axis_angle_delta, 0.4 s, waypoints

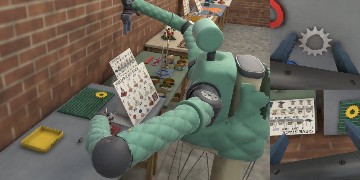R 609 -591 1260, 0 0 -100, 0 100 0, 110. L 536 273 833, -1 0 -100, 17 99 0, 71. Base. Camera 189 1299 1738, 16 -88 -44, -98 -20 4

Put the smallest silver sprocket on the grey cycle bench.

right position: 0.0 0.0 0.0; rotation: -0.93 0.34 0.13 0.1
left position: 0.0 0.0 0.8
base: 0.0 0.0 0.0
